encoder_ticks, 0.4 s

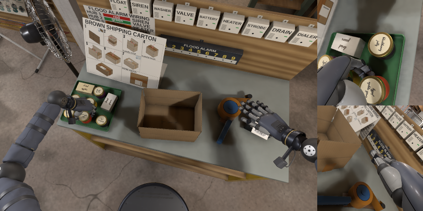R joints 21 99 -35 112 122 -29 -38, 473 -388 231, 19 13 -97, 80 56 23, 27, tips 55 104 74, 26 141 100, 4 151 106, -17 144 98, -40 123 85. L joints 48 49 -54 74 76 -71 -42, 551 356 35, -19 28 -94, -52 78 34, 51, tips 15 -11 125, 24 -78 126, 6 -77 125, -10 -40 65, -21 -39 58. Torso joints 797. Base. Camera 242 -37 992, 37 3 -93, 5 -100 -1
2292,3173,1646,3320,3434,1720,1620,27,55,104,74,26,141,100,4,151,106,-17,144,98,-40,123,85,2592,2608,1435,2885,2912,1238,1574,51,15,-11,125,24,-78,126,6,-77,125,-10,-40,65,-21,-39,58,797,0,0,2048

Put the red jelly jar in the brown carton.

2293,3175,1643,3321,3438,1722,1617,27,55,103,75,27,144,96,4,154,101,-17,144,98,-40,123,85,2602,2618,1440,2909,2914,1218,1590,34,16,-29,123,23,-67,124,6,-67,123,-10,-40,61,-20,-40,55,797,0,0,2048
